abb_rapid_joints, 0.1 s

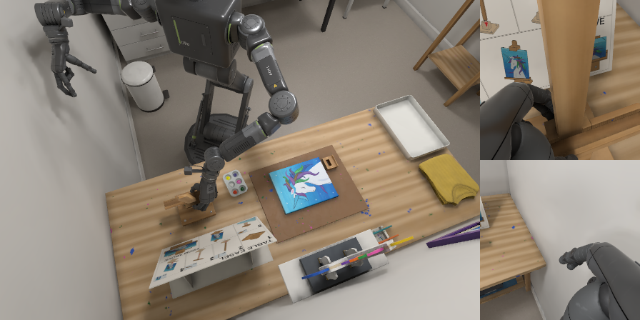R joints 64 80 -38 121 -90 74 -126, 408 -290 401, 0 44 -90, 100 -9 -4, 96, tips 15 -12 123, 23 106 124, 6 106 125, -10 40 66, -22 39 60. L joints 80 44 -104 85 -126 42 -64, 596 204 116, 16 -57 -81, -74 -61 28, 45, tips 14 -17 124, 23 -77 125, 6 -77 125, -10 -42 56, -22 -41 51. Torso joints 360. Base. Camera 820 499 1145, -40 -16 -90, -37 93 -1
T_ROB_R: MoveAbsJ [63.9,79.6,-37.6,120.7,-90.3,74.2,-125.6], vmax, fine, tool0;
T_ROB_R: g_MoveTo 96.0;
T_ROB_R: Set_thumb [15.0,-12.3,123.0];
T_ROB_R: Set_index [23.3,105.5,124.3];
T_ROB_R: Set_middle [6.1,106.3,125.3];
T_ROB_R: Set_ring [-9.8,40.3,66.3];
T_ROB_R: Set_little [-21.7,39.1,60.0];
T_ROB_L: MoveAbsJ [79.7,43.7,-104.0,84.6,-126.1,41.6,-64.0], vmax, fine, tool0;
T_ROB_L: g_MoveTo 45.5;
T_ROB_L: Set_thumb [14.0,-16.7,124.3];
T_ROB_L: Set_index [23.2,-77.2,125.2];
T_ROB_L: Set_middle [6.5,-77.2,124.8];
T_ROB_L: Set_ring [-9.9,-42.5,56.0];
T_ROB_L: Set_little [-21.7,-41.4,50.9];
Set_torso [360.4];
Set_base [0.0,0.0,0.0];

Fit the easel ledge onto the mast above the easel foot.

T_ROB_R: MoveAbsJ [63.9,79.7,-37.5,120.7,-90.3,74.1,-125.6], vmax, fine, tool0;
T_ROB_R: Set_thumb [14.9,-12.0,123.1];
T_ROB_R: Set_index [23.1,105.6,124.3];
T_ROB_R: Set_middle [5.9,106.3,125.3];
T_ROB_R: Set_ring [-9.8,40.5,66.5];
T_ROB_R: Set_little [-21.3,39.7,60.8];
T_ROB_L: MoveAbsJ [77.4,42.9,-104.1,83.8,-128.8,40.5,-62.0], vmax, fine, tool0;
T_ROB_L: g_MoveTo 30.7;
T_ROB_L: Set_thumb [19.6,-58.7,109.3];
T_ROB_L: Set_index [20.6,-54.1,119.3];
T_ROB_L: Set_middle [5.7,-56.0,117.8];
T_ROB_L: Set_ring [-10.0,-42.7,55.7];
T_ROB_L: Set_little [-21.0,-40.5,51.6];
